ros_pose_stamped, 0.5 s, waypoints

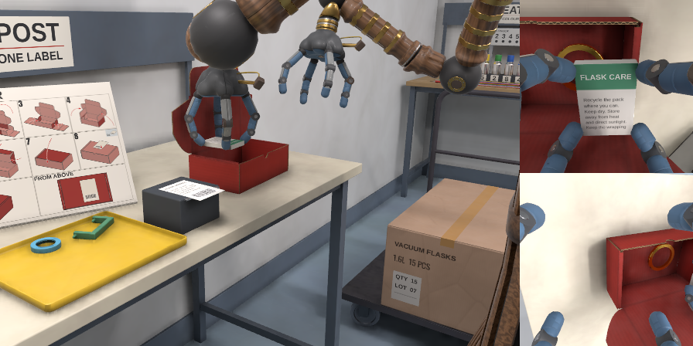R 548 -205 1059, 0 34 -94, 71 66 24, 159, tips 0 -89 179, 89 0 179, 0 89 179, -89 0 179. L 657 76 975, -1 1 -100, -71 70 1, 84, tips 0 52 178, 53 0 178, 0 -51 178, -53 1 178. Base. Camera -103 1083 1264, 52 -80 -29, -84 -54 0
right_pose: {position: {x: 0.5476, y: -0.2048, z: 1.0590}, orientation: {x: -0.378, y: -0.909, z: -0.159, w: 0.068}}
right_gripper: {position: 0.1588}
right_thumb: {thumb_x: 0.0000, thumb_y: -0.0892, thumb_z: 0.1792}
right_index: {index_x: 0.0890, index_y: 0.0000, index_z: 0.1793}
right_middle: {middle_x: 0.0001, middle_y: 0.0892, middle_z: 0.1794}
right_ring: {ring_x: -0.0889, ring_y: 0.0002, ring_z: 0.1794}
left_pose: {position: {x: 0.6573, y: 0.0760, z: 0.9749}, orientation: {x: 0.387, y: -0.922, z: -0.005, w: 0.002}}
left_gripper: {position: 0.0836}
left_thumb: {thumb_x: 0.0000, thumb_y: 0.0521, thumb_z: 0.1785}
left_index: {index_x: 0.0535, index_y: 0.0001, index_z: 0.1779}
left_middle: {middle_x: 0.0004, middle_y: -0.0510, middle_z: 0.1785}
left_ring: {ring_x: -0.0533, ring_y: 0.0007, ring_z: 0.1784}
base: {forward: 0.0000, left: 0.0000, turn_left: 0.000}

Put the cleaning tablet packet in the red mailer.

right_pose: {position: {x: 0.5475, y: -0.2056, z: 1.0590}, orientation: {x: -0.378, y: -0.909, z: -0.160, w: 0.069}}
right_gripper: {position: 0.1591}
right_thumb: {thumb_x: 0.0000, thumb_y: -0.0893, thumb_z: 0.1792}
right_index: {index_x: 0.0894, index_y: 0.0000, index_z: 0.1792}
right_middle: {middle_x: 0.0001, middle_y: 0.0896, middle_z: 0.1794}
right_ring: {ring_x: -0.0893, ring_y: 0.0002, ring_z: 0.1793}
left_pose: {position: {x: 0.6603, y: -0.0388, z: 0.9578}, orientation: {x: 0.386, y: -0.922, z: -0.001, w: 0.000}}
left_gripper: {position: 0.0687}
left_thumb: {thumb_x: 0.0000, thumb_y: 0.0468, thumb_z: 0.1771}
left_index: {index_x: 0.0474, index_y: 0.0047, index_z: 0.1763}
left_middle: {middle_x: -0.0036, middle_y: -0.0443, middle_z: 0.1767}
left_ring: {ring_x: -0.0461, ring_y: -0.0022, ring_z: 0.1766}
